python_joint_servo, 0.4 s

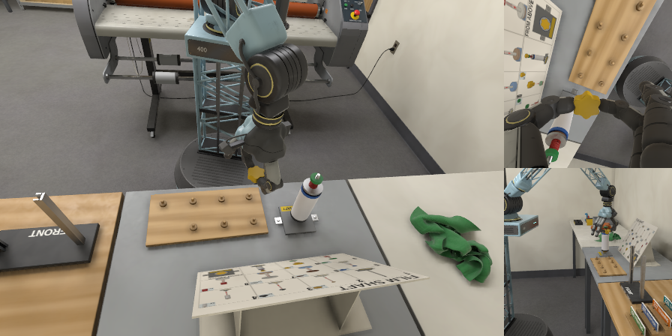R joints 18 44 50 106 -44 51 -162, 667 206 211, 0 0 -100, -81 -59 0, 35, tips 0 -33 157, 30 97 176, 0 26 160, -30 95 176. Torso joints 579. Base. Camera 1073 194 701, -66 0 -75, -13 99 11
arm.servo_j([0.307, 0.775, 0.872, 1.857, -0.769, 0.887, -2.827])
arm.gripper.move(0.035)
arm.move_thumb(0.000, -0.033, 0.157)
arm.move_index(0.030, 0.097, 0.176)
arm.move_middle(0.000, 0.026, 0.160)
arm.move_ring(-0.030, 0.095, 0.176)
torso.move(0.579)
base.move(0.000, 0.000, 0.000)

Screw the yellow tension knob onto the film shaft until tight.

arm.servo_j([0.211, 0.765, 0.958, 1.773, -0.734, 1.010, -2.918])
arm.gripper.move(0.021)
arm.move_thumb(0.000, -0.025, 0.154)
arm.move_middle(0.000, 0.014, 0.155)
arm.move_ring(-0.030, 0.094, 0.176)
